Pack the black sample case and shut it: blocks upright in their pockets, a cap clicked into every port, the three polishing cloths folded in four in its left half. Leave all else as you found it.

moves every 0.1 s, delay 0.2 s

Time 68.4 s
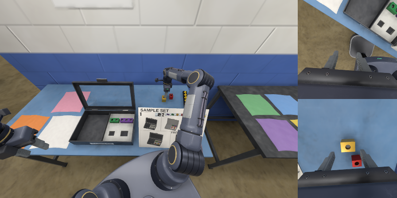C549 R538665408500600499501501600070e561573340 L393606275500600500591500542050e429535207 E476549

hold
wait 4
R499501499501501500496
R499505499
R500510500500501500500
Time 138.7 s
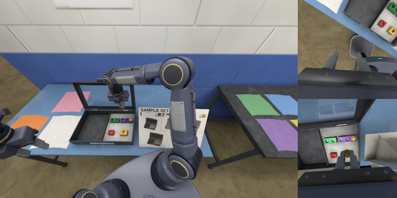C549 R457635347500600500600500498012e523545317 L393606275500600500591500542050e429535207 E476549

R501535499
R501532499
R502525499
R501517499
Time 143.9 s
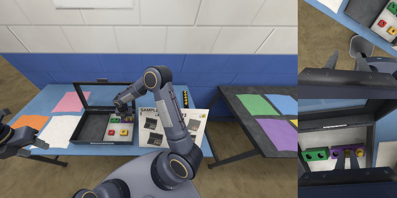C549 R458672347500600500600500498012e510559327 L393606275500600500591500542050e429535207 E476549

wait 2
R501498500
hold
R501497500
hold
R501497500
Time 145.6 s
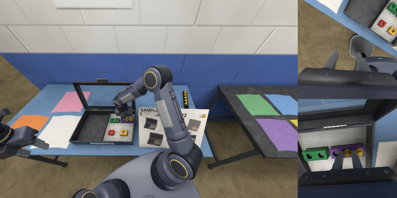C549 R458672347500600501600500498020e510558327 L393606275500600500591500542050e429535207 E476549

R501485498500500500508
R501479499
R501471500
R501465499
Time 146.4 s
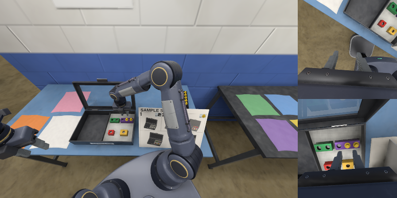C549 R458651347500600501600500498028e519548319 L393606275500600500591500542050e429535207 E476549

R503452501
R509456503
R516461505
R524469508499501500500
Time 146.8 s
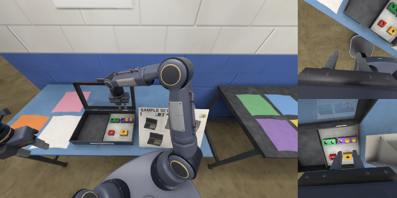C549 R460628348500600501600500498028e526543314 L393606275500600500591500542050e429535207 E476549

R531473511499502500500
R538479512500502500500
R543482513500502500500
R545484514500502500500
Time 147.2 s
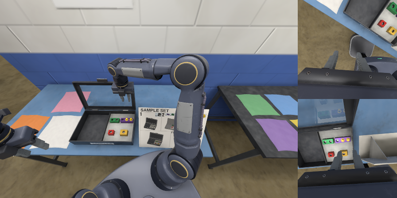C549 R470617352500600500600500496028e536540310 L393606275500600500591500542050e429535207 E476549

R544486515500502500500
R545489516500502499500
R545494516500502499500
R545499516
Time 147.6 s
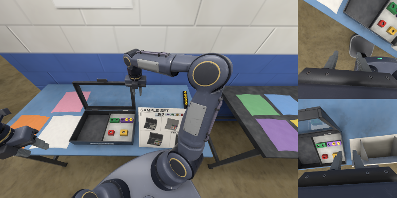C549 R488610359499600500600501493028e546538305 L393606275500600500591500542050e429535207 E476549

R545503517500501500500
R545507518500502500500
R544510519
R544511518
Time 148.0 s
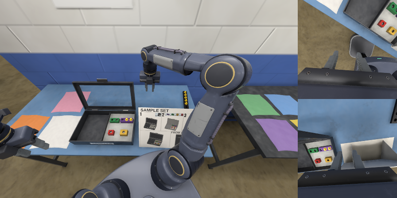C549 R508611366500600500600500491028e552538303 L393606275500600500591500542050e429535207 E476549

R545511518501501500500
R544511518
R543510518500502499500
R544511519
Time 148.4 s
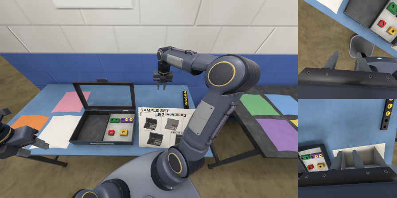C549 R527616374499600500599501490028e556539304 L393606275500600500591500542050e429535207 E476549

R544511518500501500500e509508512
R544511518501501500500
R544511517501501500500
R542514517
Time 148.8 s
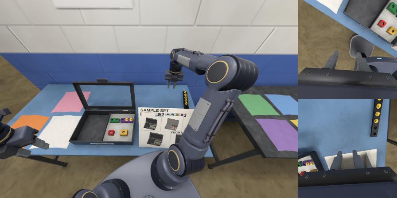C549 R546621383500600500599500488028e559542309 L393606275500600500591500542050e429535207 E476549

R540517515500501500500 L500500499
R537522512500502499500
R535526509
R532532506501501500500
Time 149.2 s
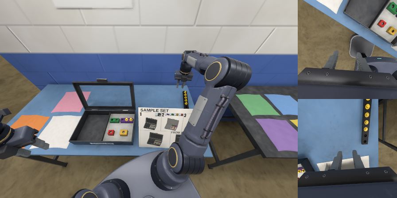C549 R563628390499600500599500486028e562547316 L393606275500600500591500542050e429535207 E476549

R529536504
R528538503
R527538503500501499500
R524538502
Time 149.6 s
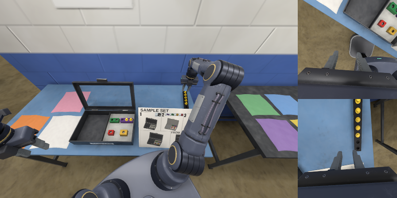C549 R577643393500600500599500485028e566554323 L393606275500600500591500542050e429535207 E476549

R520538501
R515535500
R510532500501501500500
R505527500
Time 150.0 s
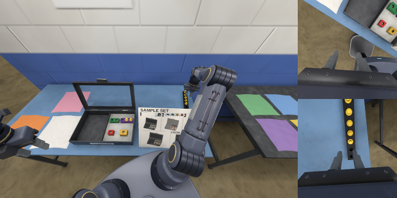C549 R587659394500600500599500484028e570563329 L393606275500600500591500542050e429535207 E476549

R502522499
R501515499
R501510499
R500504499
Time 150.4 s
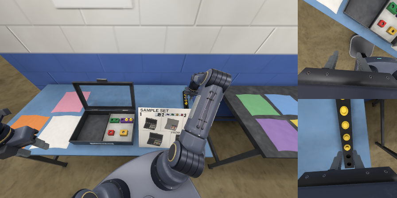C549 R589671394500600500599500483028e571568333 L393606275500600500591500542050e429535207 E476549

hold
hold
hold
hold
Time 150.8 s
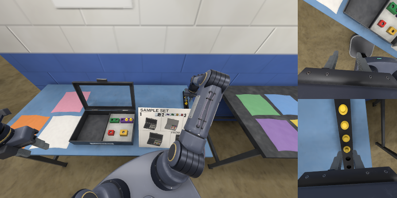C549 R589673395500600500599500483028e571568333 L393606275500600500591500542050e429535207 E476549

hold
R499499499
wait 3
R499500498
R499503498
R499506498
R500509498
R500510499
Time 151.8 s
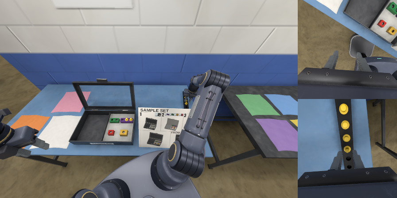C549 R589674394500600500599500483028e571569333 L393606275500600500591500542050e429535207 E476549

R499510499
R499509498
R500507498
R500505499
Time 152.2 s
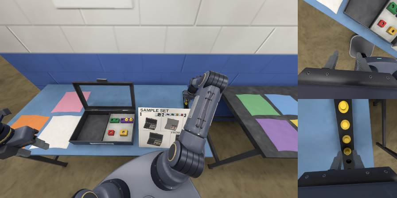C549 R588679394500600500599500483028e571571335 L393606275500600500591500542050e429535207 E476549

hold
R500501499
hold
hold
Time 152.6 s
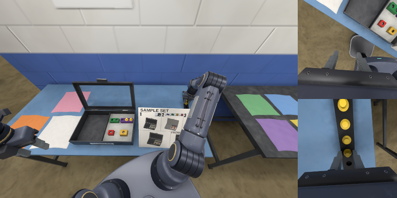C549 R588681394500600500599500483028e572572335 L393606275500600500591500542050e429535207 E476549

hold
R500498499500500500472
hold
hold
hold
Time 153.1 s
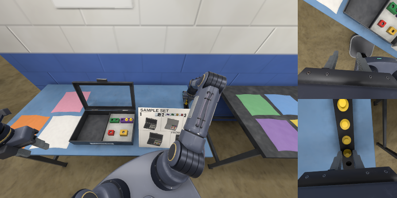C549 R588681394500600500599500483028e572572335 L393606275500600500591500542050e429535207 E476549

hold
hold
hold
hold
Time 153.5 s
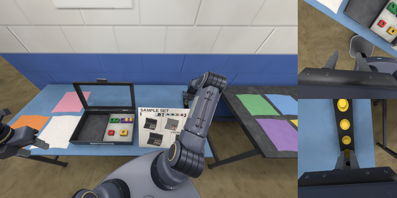C549 R588681394500600500599500483012e572572335 L393606275500600500591500542050e429535207 E476549

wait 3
R499497499
R499495499
R500493499
R500491499
R500488499
R499483499
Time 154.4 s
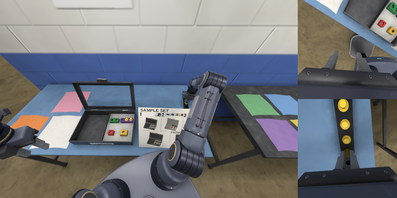C549 R588679394500600500599500483012e571571335 L393606275500600500591500542050e429535207 E476549

R498479499
R496473499
R494469498
R490464497500499500500
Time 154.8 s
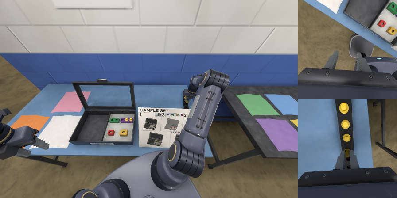C549 R588671394500600500599500483012e570566332 L393606275500600500591500542050e429535207 E476549

R485461496
R479459496
R476458496
R474456496500499500500
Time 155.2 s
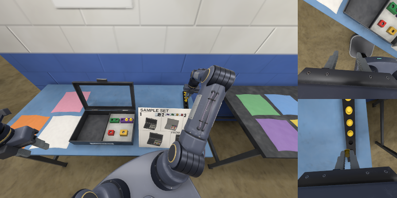C549 R583656393500600501599500484012e567557326 L393606275500600500591500542050e429535207 E476549

R474457496
R472459494499499501500
R471463492499498501500
R467468490
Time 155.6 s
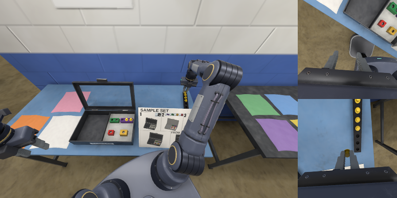C549 R571637392500600501599500485012e562549318 L393606275500600500591500542050e429535207 E476549

R464474487500499500500
R460480483
R457484481500499500500
R456487480500499500500
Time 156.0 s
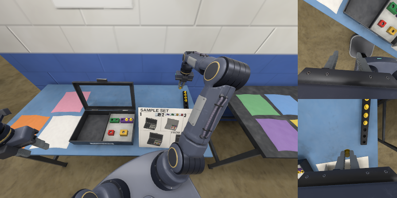C549 R557624387500600500599500487012e559543311 L393606275500600500591500542050e429535207 E476549

R456488479500499500500
R455488479
R455487479500499500500
R455487479
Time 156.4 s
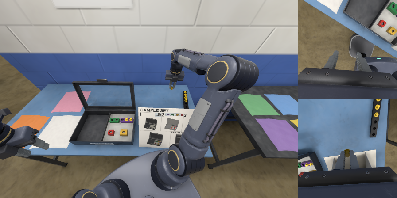C549 R537619379500600501599500488012e556539305 L393606275500600500591500542050e429535207 E476549

R457488480500499501500
R457488480500498501500
R456488479
R455489479499499500500
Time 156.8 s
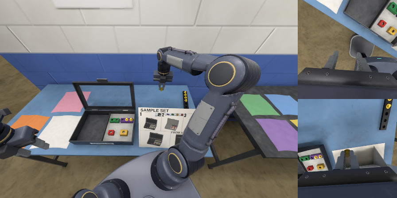C549 R518614371500600501599500490012e553538302 L393606275500600500591500542050e429535207 E476549

R455490480
R456495481500499500500e488502508
R454500482500498501500
R456505484500498501500
